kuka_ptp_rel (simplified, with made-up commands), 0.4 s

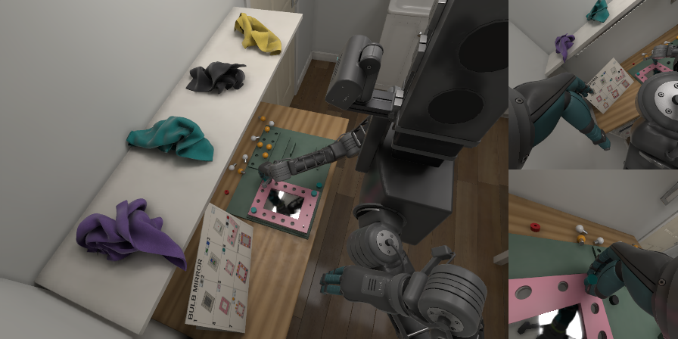R joints 14 12 -44 100 -18 -95 79, 482 -98 54, 1 0 -100, 80 -61 1, 17, tips 15 31 124, 24 63 126, 7 63 126, -10 43 56. L joints 112 133 -24 138 142 -114 23, 72 374 574, 0 0 -100, -100 0 0, 96, tips 15 12 123, 21 -106 124, 4 -106 125, -13 -107 122. Torso joints 661. Base. Camera 159 537 1250, 28 -47 -84, -93 -36 -11

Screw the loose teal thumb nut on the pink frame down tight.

R: PTP_REL {A1 -0.32, A2 3.04, A3 -0.65, A4 2.13, A5 2.76, A6 4.22, A7 -4.69}
R: GRIP(22.2)
R: SET_thumb({thumb_x -2.0, thumb_y -18.5, thumb_z 4.2})
R: SET_index({index_x 1.8, index_y 12.4, index_z 3.0})
R: SET_middle({middle_x 0.3, middle_y 11.0, middle_z 3.2})
